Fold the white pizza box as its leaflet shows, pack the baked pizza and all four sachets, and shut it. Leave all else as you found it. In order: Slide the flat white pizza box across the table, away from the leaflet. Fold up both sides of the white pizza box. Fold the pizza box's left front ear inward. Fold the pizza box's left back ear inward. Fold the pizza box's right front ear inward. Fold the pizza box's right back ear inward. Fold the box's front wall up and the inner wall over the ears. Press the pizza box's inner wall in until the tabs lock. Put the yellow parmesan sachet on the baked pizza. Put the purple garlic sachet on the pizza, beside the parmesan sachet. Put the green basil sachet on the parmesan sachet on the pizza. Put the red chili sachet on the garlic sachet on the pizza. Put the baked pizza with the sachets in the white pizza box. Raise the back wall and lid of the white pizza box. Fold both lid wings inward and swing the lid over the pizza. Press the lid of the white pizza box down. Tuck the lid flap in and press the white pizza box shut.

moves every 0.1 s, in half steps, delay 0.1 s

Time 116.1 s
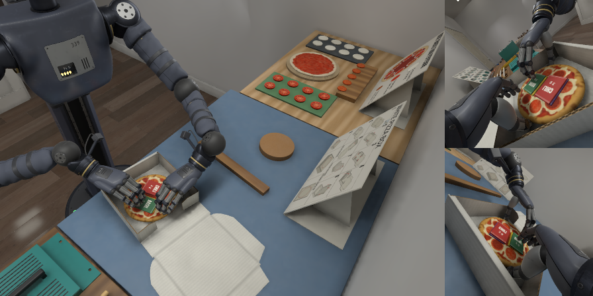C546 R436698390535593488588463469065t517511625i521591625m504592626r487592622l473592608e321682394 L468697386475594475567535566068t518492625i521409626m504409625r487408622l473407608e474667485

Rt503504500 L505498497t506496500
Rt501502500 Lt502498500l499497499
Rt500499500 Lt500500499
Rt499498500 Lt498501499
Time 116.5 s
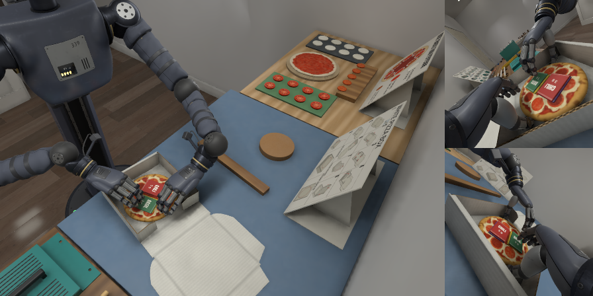C546 R435697390535593488587463469066t519511625i521591625m504592626r487592622l472593608e319682394 L469697385475594475567535566068t522491626i521409626m504409625r487408622l473409608e474666484

Rt499497500 Lt497502499
Rt498498500i500499500m500498500r500499500l500499500 L500498500t497502500m500501500r500501500l500499500
R500476500t498491500i500505500m500504500r500504500l500504498 L499476498t496508500i500495500m500495500r500496500l500496498
R502440499t497492499i500502500m500499500r500499500l500502499 L499440498t496506500i500498500m500501500r500501500l500499500
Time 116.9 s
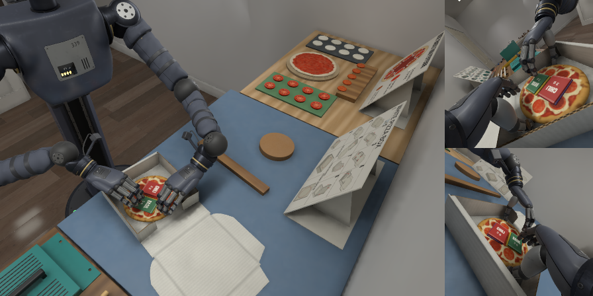C546 R435697390535593488587463469068t518508625i521591625m504591626r487592622l473591608e319682394 L469697385475594475566535566070t519494625i521409626m504409625r487408622l472407608e474666484

R503418497t498497499i500498500m500498500l500501500 L499418498500498500500t497501500i500502500r500502500l500502501
R504414494502500499500 L502414499501496502500
R506436480508506498500 L510436502503484507500l500502501
R508472461515512500500 L526470508507466515500
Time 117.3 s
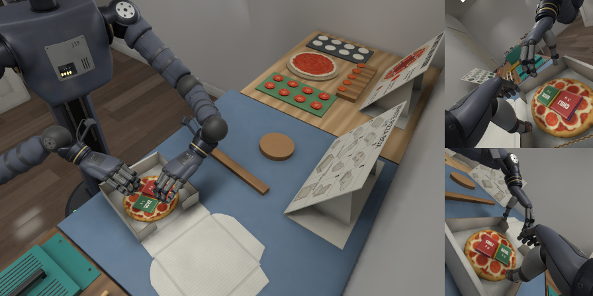C546 R436680388536592488587462468072t515503624i521591625m504590626r487591622l473592608e325679388 L469680385475593475564536568073t515497625i521409626m504409625r488409622l472408608e477662484

R510496449520514500500 L535498513509454520500e513516547
R509504447520516500500 L536506512509452520500
R506506446519516498500e505492491 L535508513511452519500
R506506446519516498500e505492491 L535506513511452519500
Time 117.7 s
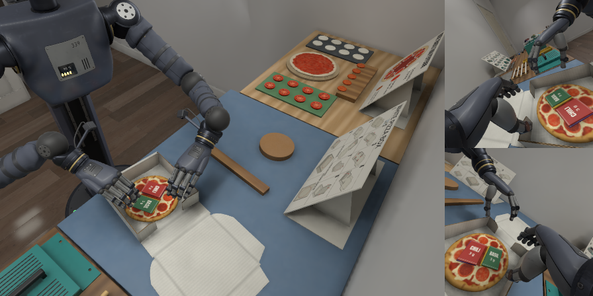C546 R438679378535593498582468453072t515503624i521590625m504590626r487591622l473592608e328677386 L477679387471592472532537587073t515497625i521409626m504410625r487409622l472408608e480664492

R508506446519516498500 L537506514511452519500
R509506447520516500500 L537506514511452519500
R509508447522516499500 L535506513510452517500
R509506447521516497500 L535508513510452517500
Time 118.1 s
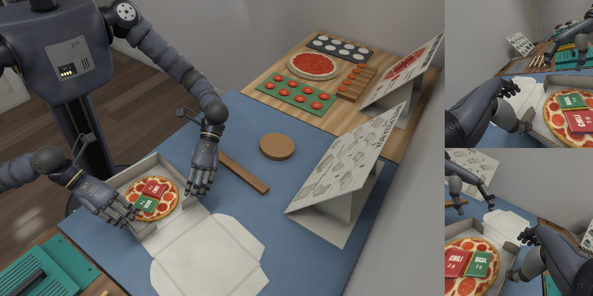C546 R440680366537593508576476439072t515503624i521590625m504590626r487591622l473592608e330676384 L485680390469590469493531595073t515497625i521409626m504410625r487409622l472408608e481667500

R507506448519516498500 L535506513509452520500
R506506446519516498500 L535506513511452519500
R507508448519516498500 L535506513511452519500
R509508447520516500500 L535508513511452519500
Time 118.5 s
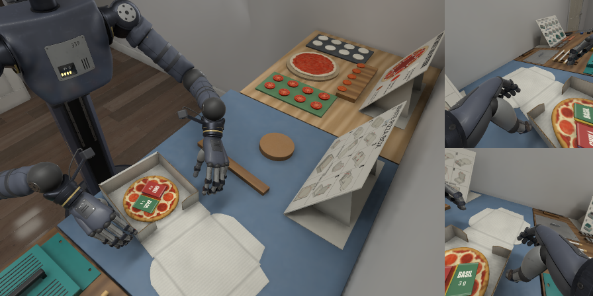C546 R442682355540590518567485427072t515503624i521590625m504590626r487591622l473592608e334675383 L492681392468588464455520587073t515497625i521409626m504410625r487409622l472408608e480669505

R509506447520516500500 L535508513511452519500
R507506448519516498500 L534504511510452517500
R505504463513510499500 L524504509509464514500
R501502484504504500500
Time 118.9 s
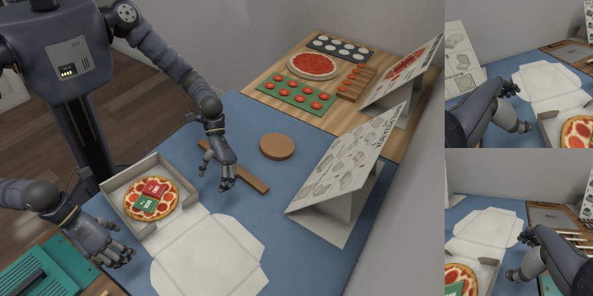C546 R444683344543586526558496419072t515503624i521590625m504590626r487591622l473592608e339674381 L500683395470586460426505567073t515497625i521409626m504410625r487409622l472408608e478671505

L501500502501496502500
hold
Rt500501500m500499500l500498501 Lt500502500i500499500m500501500l500501500
R502516504497506497500t500504500i500498500r500497500 L495518498497496495500t500497500i500503500m500503500r500503500l500502501
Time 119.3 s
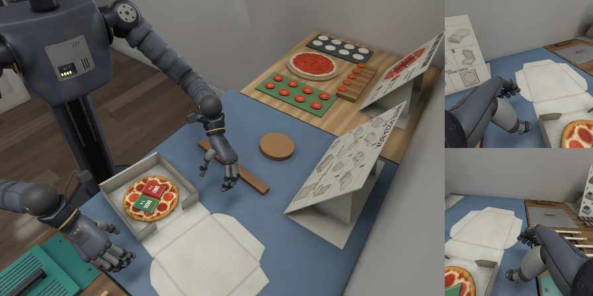C546 R444683343543586527558496418072t515503624i521590625m504590626r487591622l473592608e340673381 L500683395470586459423503564073t515497625i521409626m504410625r487409622l472408608e478671504

R507544510490514493500t500515500i500493500m500496499r500495500l500497501 L489546496493488490500t500497500m500504500r500504500l500503501
R511556519490520492500t500503500i500499500m500499500 L483556497490480489500
R513548523490524492500t500513499i500493500m500495499 L480550496491476491500t500497500i500502500r500502500
R514534525493526494500t500495500i499500500m500499500 L475536489491474495500t500497500m500501500
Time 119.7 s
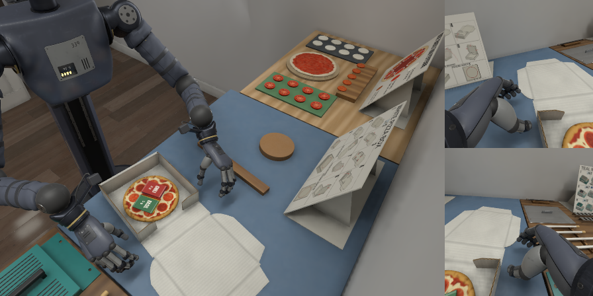C546 R446692345550585516548489413060t515512624i521587626m504588625r487587622l473588610e339679387 L498692394480586452417511554067t515494625i521412626m504413625r488413622l472411609e472677506

R517518527499528494500t500496500i500499500m500498500r500499500 L473520484493472499500t500484499i500508500m500505499r500502500l500501500
R521508526505518491500l499502499 L480508500493474503500t500500499i500500499m500501500r500501500
R525506526509498487500m500499500r500499500l500499500 L491504524488480508500t503490499i500507499m500504499r500501500l500501500
R525504521515490489500t506494501l500498500 L498502534487486515500t506510501i500498500m500499501
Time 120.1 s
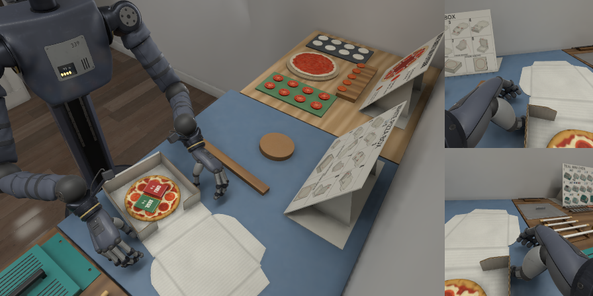C546 R449695350556582508533487407056t509514624i521585626m504585625r487586622l473587610e342686397 L495696394490583444408514536051t509482623i521416625m504416625r488414622l472412609e462685505

R522502519524490491500t508492501l499501499 L498500529489490525500t508512501m500499500
R515496513533494496500t510492501 L497494517494492534500t510516501i500497500
R506490508538500500500t512492501l499505498 L494490505498496538500t512514501
R503490507541502503500t514491501 L490488498500498542500t514514501
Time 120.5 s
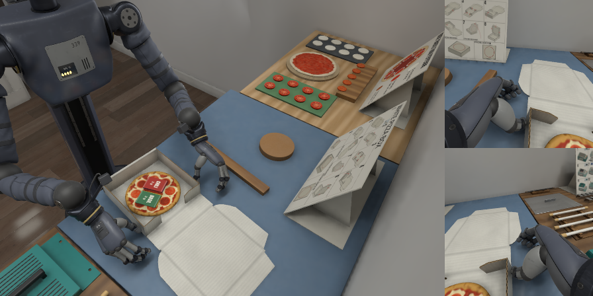C546 R452695353559576527538503408056t507513624i521585626m504585625r487585622l473583611e344685395 L495695400480576439404498529055t507486623i521416625m504416625r488415622l472413609e459687510

R504490509543502502500t516490501 L489488496499498545500t516514500
R503490512544502504500t517489500 L489490496499498545500t518513500
R504490514544502504500t519488500 L489490494500498542500t520513500
R507490515544502504500t519487500 L486490493500498542500t521512500
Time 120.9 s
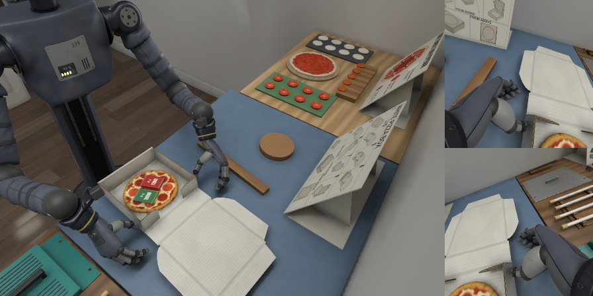C546 R451693353557567548536532412055t509514624i521585626m504585625r487585622l473584611e348682391 L495693402458567439409468527059t508489623i521416625m504415625r488415622l472413609e462685507

R508490516544502504500t518489500m500499500l499505499 L483488492499498545500t520511500i500501500m500501500r500501500
R510494517534492502500t511492501i500498500m500498500r500498500l500498500 L483492488501506535500t509501501i500502500r500502500l500502500
R518496520516478501500t511490501l499502499 L483496482501522517500t505492501i500506500m500503500r500502500
R522498519507468501500t511489501l499501499 L483498477501532506500t505484499i500510499m500505499
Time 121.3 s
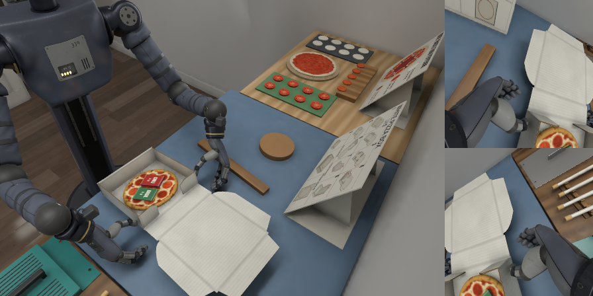C546 R450691354553554566538554425052t513516623i521584626m504584625r487584622l474583611e353678388 L493692402440554442422446530054t510486623i521417625m504416625r488416622l472414609e464683503

R521498517503464501500t511488501 L485498478499536503500t507507501i500499500m500501500
R521498517503464501500t512490501 L486496480499536503500t510517502
R520496515503466501500t512494501r500499500l499504498 L486496480500536504500t511519504i500499501m500502501r500504500l500502500
R517496514501466497500t506507501i500498500m500499500l499502498 L484496481499536503500t514519502i500499500m500500501r500501500l500501500
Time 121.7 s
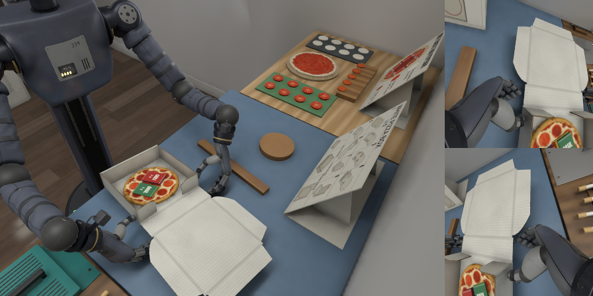C546 R452692356532552579556557440065t511502624i521583626m504583625r487584622l473582611e361671383 L492692400425553460434444549048t506481622i521418625m504418625r488417622l472415609e469677498

R515498513498466496500t506523499i500492499m500496499l499503498 L485496483496534500500t517513502i500501500r500501500l500501500
R510498508497470495500t506521500i500494500m500497500l500498499 L490496489494530496500t519516500i500492500m500492500r500493500l500494500
R506498504496472491500t507506500i500502500m500502500r500502500l500504499 L496496495491528495500t518510499r500493500
R503496501496472491500t506492501i500510501m500507501r500505500l500506500 L497496499491528495500t514505499i500493500
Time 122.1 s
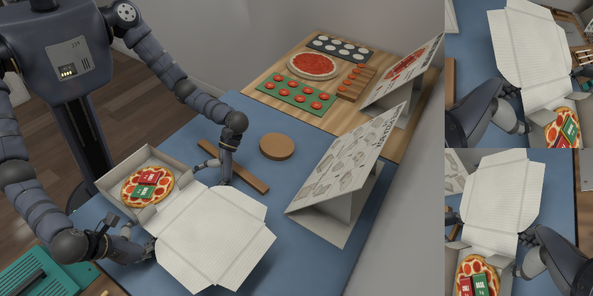C546 R453692357513552584571555455046t510518624i521577625m504580625r487583622l473583610e369663380 L491692399418553479448446566071t517501624i521415626m504415626r488415622l472412609e473671491

R499494498497472495500t504492501i500506500m500504501r500501500 L500494500497530497500t510506499m500499500l500499500
R497492497499478498500t502489500i500507499m500504500r500503500l500503500 L501492502499524498500t499502500i500498500m500498500r500498500l500497499
R495492498501488502500t501486500i501515499m500511500r500511500l500508497 L500490504502512499500t492502501i500494501m500492500r500492500l500492497
R496490502502496504500t500481499i501523498m500518500r500517500l500512494 L499492507503504503500t488502501i500488500m500487500r500487500l500489495
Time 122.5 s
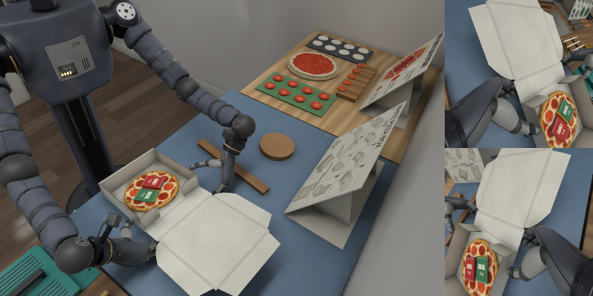C546 R452691357499553585579552468065t515507624i520587625m504587625r487587622l472590609e375656378 L491692399416553493460448576082t526507623i521410626m504411626r488410622l472409609e475666486

R495490503500502504500i501520497r500514499 L498492505503498503500t491502500i500492500m500487499r500487500
R495494504500504504500 L495494504503496503500i500493499l500494497
R495496503502504504500 L495494504503496503500i501495499m500497500
R496494502502504504500i500500499l499504498 L497494503503496501500i501496499
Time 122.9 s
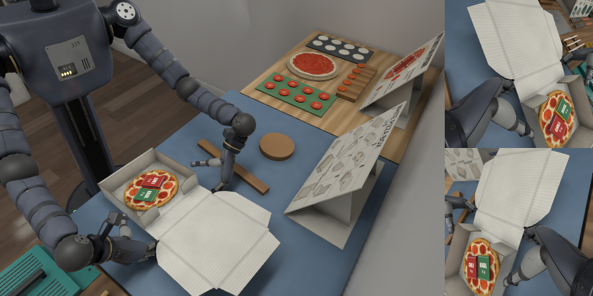C546 R452690358498552585577555468096t515490624i521609623m504603626r487603621l473599605e375655378 L490690400415552493461445573096t515509624i521397625m504397625r487396622l473400605e476665486

R497494503502506504500i500499500 L497494503504496500500
R497494503502506504500i500499500 L497494503505496502500
R495494503502504504500i501500500 L497494503503496503500i500501500
R495494503502504504500 L496494502503494503500i500502501
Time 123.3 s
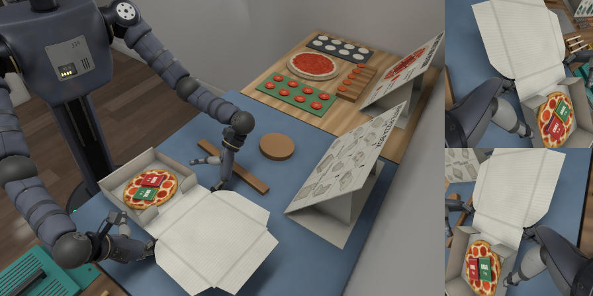C546 R451689358500551586574558465096t515490624i521604625m504604626r487604621l472601604e373657378 L490689401414551492459442570096t515509624i521395624m504397625r487396622l472398604e476666487

R497494503502504504500i501501499 L495496504503494503500
R499496503502502504500
R499498503
hold
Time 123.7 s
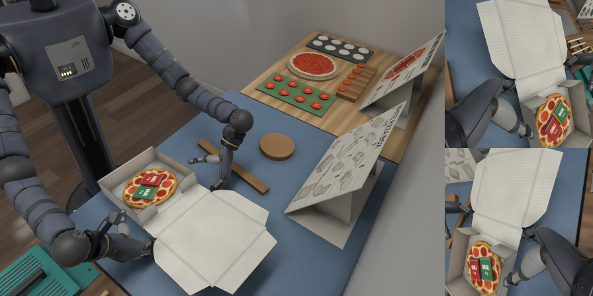C546 R450688358501550587571560465096t515490624i521602625m504604626r487604621l472601604e373657378 L489688402414550490458440568096t515509624i521397625m504397625r487396622l472398604e476667488

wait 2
L498498501
Ri501504499
R501498502
Ri501504499
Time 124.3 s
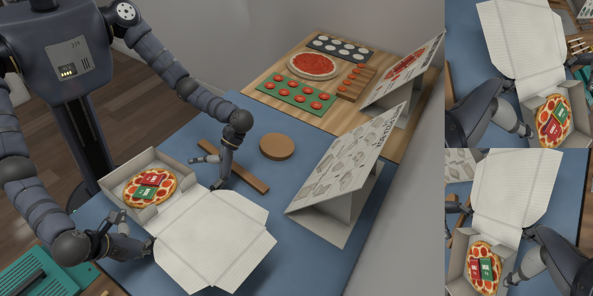C546 R450688359501550587571561465096t515490624i521603625m504604626r487604621l472601604e373657378 L489688402414550490458440568096t515509624i521397625m504397625r487396622l472398604e476667488

R499498503
Ri500501500
hold
R499498503502504499500i500499500 L498498501502496499500
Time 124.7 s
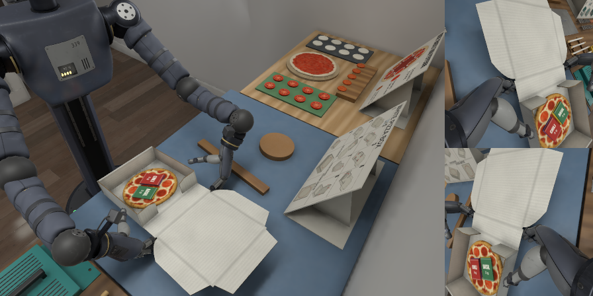C546 R450688359501550587571560465096t515490624i521606624m504604626r487604621l472601604e372658378 L489688402414550490458440568096t515509624i521397625m504397625r487396622l472398604e476667488

R497496512504520505500i500499500 L490498502506482504500
R495496522504534509500t500501501i500498501m500499500 L482496504507468506500i500501501r500501500
R496498524503542505500e449554519 L479496503504460505500
R499498518500540500500t500507501i501502500m500496500r500494500l500496502 L483498501500460500500t500492501i500506501m500505500r500504500l500504502
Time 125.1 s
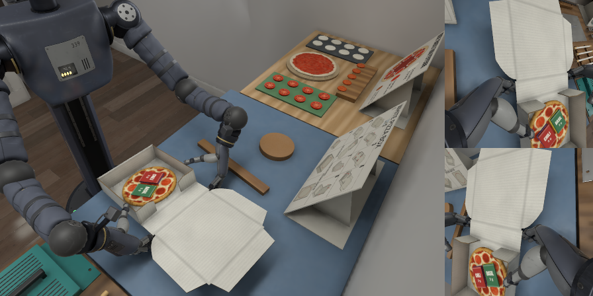C546 R450687362515548586561564454096t515490624i521602625m504603626r487604621l472601604e368664380 L487688401415548478448436557096t515509624i521397625m504397625r487396622l472398604e474670491

R501504513494530492500t500506501i500501500m500491500 L488504499492472493500i500499500m500510500r500509500
R501510506487518486500t500505500m500496500r500494500l500496502 L494508496487484486500i500496499m500505500r500504500
R500512504483506482500t500503500m500496500r500495500l500498501 L495510498483494482500t500501500m500505500r500504500e485524534
R499512503478500477500t500503500m500497500 L496512502480500476500t499491501i500504501m500501500l500502501
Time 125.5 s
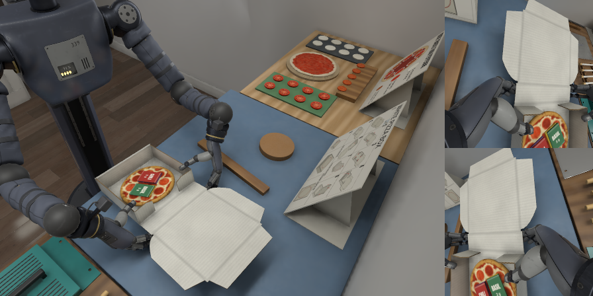C546 R451689364535552578555556438088t515497625i520604625m504597626r487597621l473596607e358674385 L485689400425552459434444550087t516503624i520397625m504404625r488403622l472402606e468678498

R499512503477498475500t499508501i501494502m500498500r500499500 L497514503479502474500t500474501i500516504m500506500
R499514503478498477500t498525501i501484504m500494500 L499514503479502474500t499457497i501524504m500509500
R497514503476498476500t500540497i501477504m500490500 L496516502477502473500t499459494i501521503m500509500
R498512505475498474500t501537494i500480502m500490499 L496514500474502472500t499468490i501518499m500511498r500503500l500503501
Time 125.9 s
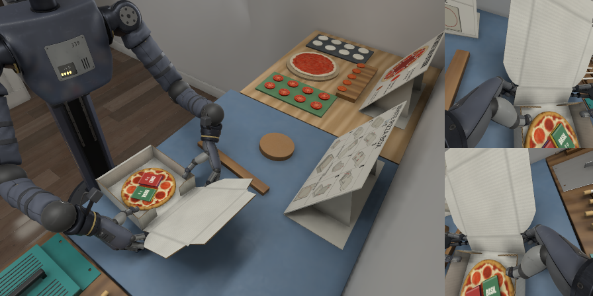C546 R451692364543557569564535431063t517514626i520593628m504591626r487595621l473595607e352680389 L485692400435558451426465557050t520477625i519412628m504412625r488405622l472404606e465683505

R500512504475498474500t500527491i500484499m500482497r500497500l500498501 L496512500474502472500t497482492i501516495m500515498r500511500l500511503
R500510504475498474500t498517491i501483495m500484497r500494500l500495502 L496510500477504473500t495495497i501509495m500511499r500514500l500513502
R496506506481496478500t497499498i501493496m500493499 L495508503480504481500t496511504i501498498m500502501r500508500l500507502
R494508507488496484500t495485504m500496501r500487501l500488502 L494510505485504487500t495520506i501496500m500499501r500507500l500506500
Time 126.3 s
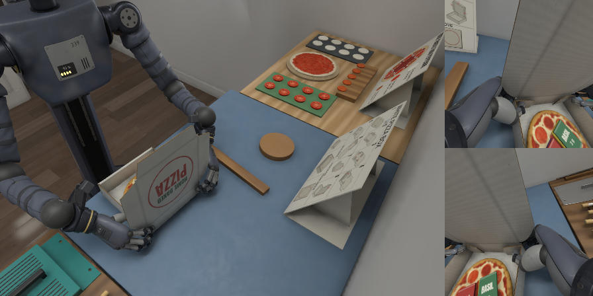C546 R452693365554560559569509428013t521545618i520573626m504575624r487590621l472592608e345685396 L484693400446560441423491563012t521456618i520430624m504427624r488417622l472416609e459687512

R495508504493498490500t494469507i501507500m500505502r500491500l500492501 L494510505492502493500t494529506i501491501m500494501r500502500l500501500
R494510505497498495500t493470505i501507500m500506501l499497500 L494510505496502495500t493526503
R494510507499498498500t492473502l500500499 L494508505497502497500t492521501
R494508507499498498500t491482500i500502500m500502500 L494508505t491515499
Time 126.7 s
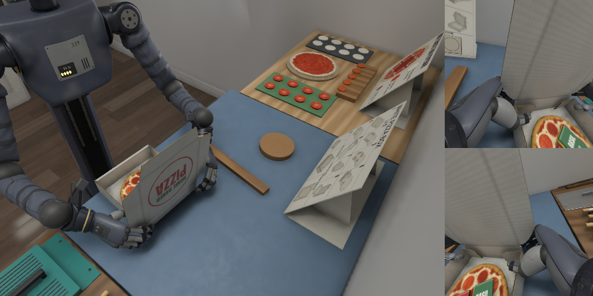C546 R451693366558559557570500429046t521518624i521579625m504579625r487581621l472584610e342687399 L483693401448559438423500564047t521483624i521421626m504421625r488420622l472417609e456689516

R494508505499498498500t490488499 L495508504498502496500t489510499m500499500
R495508503t490493499 L497506503499502498500t488510499i500496500m500495500r500495500l500496500
R496508502497500499500t493500499i500499500m500499500r500497500l500497500 L503502505508500507500t487514498i500491500m500490500r500490500l501493500
Rt496516499i500493500m500497500r500494500l500494500 L510498507514498516500t486514498
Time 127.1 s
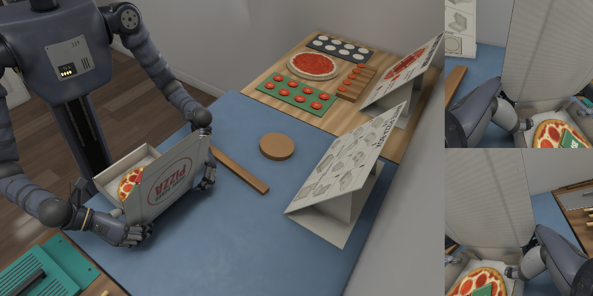C546 R450693367558558557571499429060t519505624i521580625m504580625r487581621l473583609e341688400 L482693402447558438423499564062t520495624i521418626m504417625r488417622l472414609e455689517

Rt497530496i500487499m500493499 L516494506516496519500t487509497i500495500
R497508499500498500500t498535493i499485497m500492498 L519494509516496521500t496498500i500501500m500501500r500501499
Rt496517497i500494499m500497499 L525490515515496522500t502493501l499500500
Ri500495500m500494500r500492500l500492500 L531486528513496518500t504492502r500502500
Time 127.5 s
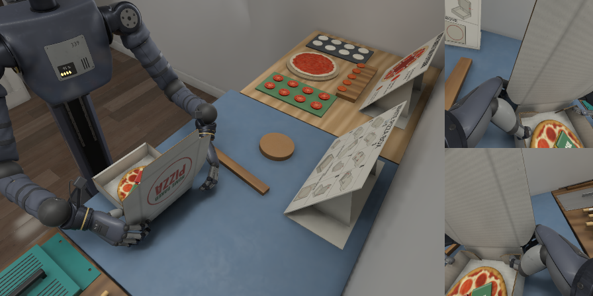C546 R450693367558558557571498429020t522534621i521566623m504573624r487575621l473577609e341688400 L485692403441556442423481560076t511503623i521412626m504412625r488411621l473410609e459687514

Rt494497502i500499501r500491500l500491500 L538476549503502505500t503493501
R499508498t494496502r500491500l500492500 L543464564491512491500t502495500
Rt494496501m500497500r500495500l500495500 L533458557481528473500t501500500
Rt494497501r500496500l500496500 L523454540474540459500t500494500i500504500m500503500
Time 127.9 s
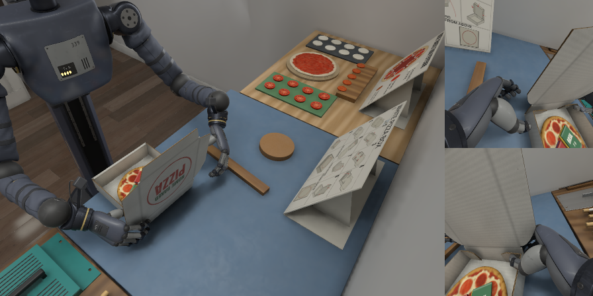C546 R450693367558558557571498429020t521531623i521565624m504568624r487565621l472568609e341688400 L493685415438556445426482565067t515495624i521413626m504413625r488413622l472410609e464684520

Rt494497501i500500501m500499501 L518456529472544454500t500499500i500499500m500501500
Rt494497501r500498500l500498500 L517456527469544453500t500492500i500502500m500502500
Rl500498500 L517456527469542453500t500501500i500498500m500499500
Rt494498500m500499500r500499500 L515456522468540451500t500501500m500501500r500503500l500503500e512490492
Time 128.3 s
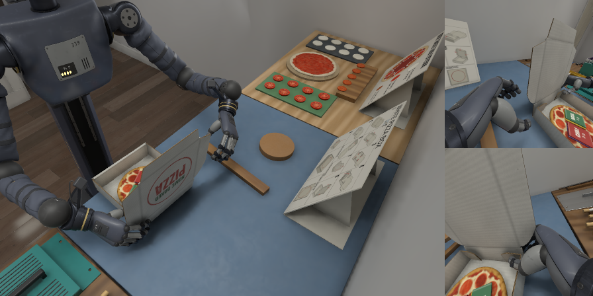C546 R450693367558558557571498429023t521528624i520565625m504567625r487562621l472564609e341688400 L497676422443566451452521585061t515490625i521415626m504415625r488413622l472410609e470680526

Rt494497500 L509460514467536449500t500496500i500502500m500502500
L503464503466530445500t500499500i500502500m500502500
L501468493465524443500t500492500i500504500m500502500
Ri500501500 L499472487465522443500t500501500i500501500m501500500
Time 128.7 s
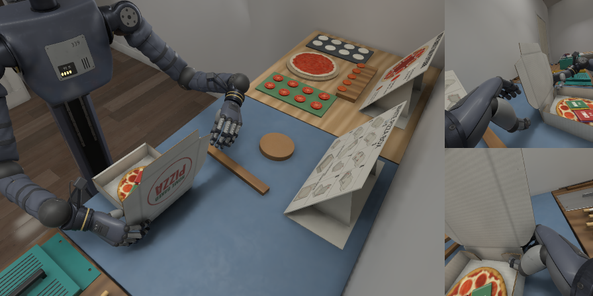C546 R450693367558558557571498429023t521528624i520565625m504566625r487561621l472563609e341688400 L500667424458573446489555583058t515489625i521416626m504416625r488415622l472413609e472678524

L498474486465520443500t500502500m500499500
L498474486462520443500i500499500m500499500
L500474485462520443500
Rm500501500 L500476485463520444500
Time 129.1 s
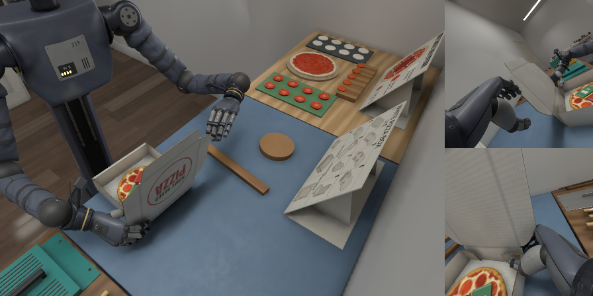C546 R450693367558558557571498429023t521527624i520566625m504566625r487561621l472563609e341688400 L500661421480569431529572563059t515490625i521416626m504416625r488415622l472413609e471679519

L499476483463520444500
L499476483462520443500
L500476485462520443500
L501476484462518443500
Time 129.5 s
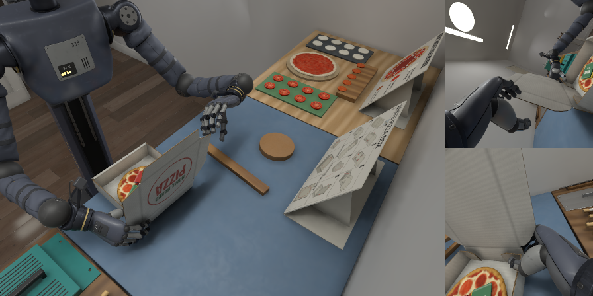C546 R450693367558558557571498429024t521527624i520566625m504567625r487561621l472563609e341688400 L500655417495552415567565535059t515490625i521416626m504416625r488415622l472413609e471679513

L501478484464518442500
L502480486467518449500
L502488490479512470500
L500496496
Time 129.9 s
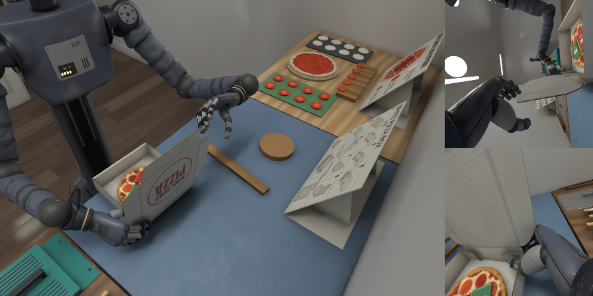C546 R450693367558558557571498429024t521527624i520566625m504567625r487561621l472563609e341688400 L501649414499529404591539511059t515490625i521416626m504416625r488415622l472413609e473677506

hold
hold
L485498476502496499500
L468496455501494497500
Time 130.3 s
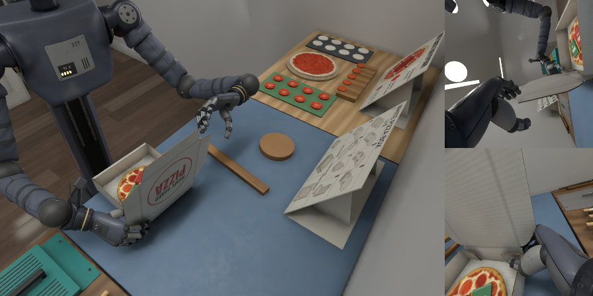C546 R450693367558558557571498429024t521527624i520566625m504567625r487561621l472563609e341688400 L501649413499529404592538510059t515490625i521416626m504416625r488415622l472413609e473676505

L462496451
L465498459
L470500463
R497508499501502502500t494497501 L472500469i500499500r500502500l500502500
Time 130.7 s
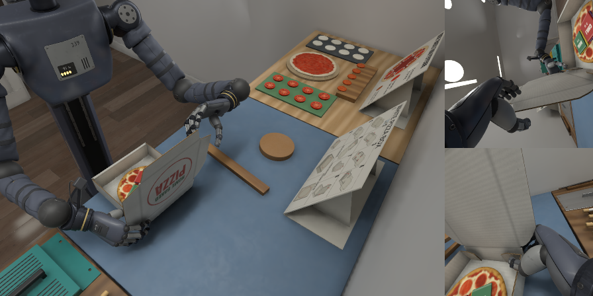C546 R450693367558558557571498429024t521527624i520566625m504567625r487561621l472563609e341688400 L493649403501529404592537512059t515490625i521416626m504416625r488415622l472413609e470677501

R492510497502520504500t494495500i501503500m500503500r500505501l500505501 L480500481t500495500i500502500m500502500
R488510497505540506500t494490500i501510500m500510500r500512501l499514501 L489500494t500499500i500502500
R487508495507550506500t494487500i500514500m500513500r500517500l500516500 L495500503t500493500i500503500r500504500l500504500
R489506494507552506500t495489500m500511500r500512500l501513499e503528563 L499500503501498502500t500501500i500500499r500500499l501500500
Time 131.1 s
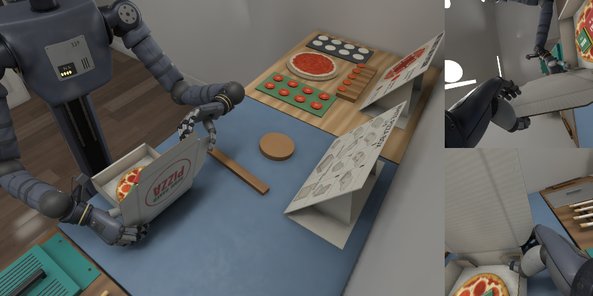C546 R449694365567559546555502417037t518521624i521573625m504573625r487570622l472572610e339690404 L489649400501529404592537512056t515488625i521418626m504417625r488417622l472416609e468678498

R489504496504552505500t496492500r500509499l501508499e503520554 L511502490501498506500r500499500
R488502497503552505500t497495500m500502500e504516547 L525508477501496513500t500504500i500499500l500498500
R490500498500546504500t499498500l500502500e510512540 L538514467503492516500l500499500
R493498499499538503500t501501500e514508531 L548520460505490520500t500501499
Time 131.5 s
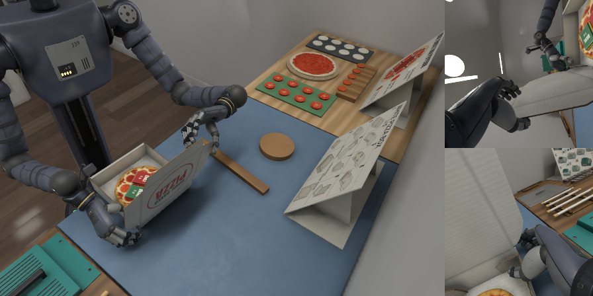C546 R446694363577561519520506402056t514510624i521581625m504581625r487581621l473583609e340695416 L493650397502530405589543515057t515489625i521417625m504418625r488417622l473415609e468678496

R496500500501522502500e506502513 L559528451506488526500
R499494498503508503500t501499500i500503500m500503500r500503500l500503500e500496485 L561532450506486528500e520468473
R499470498518504511500e511482442 L539522466504490518500t500499500e520478491
R496448495533500518500e530470418 L516508488
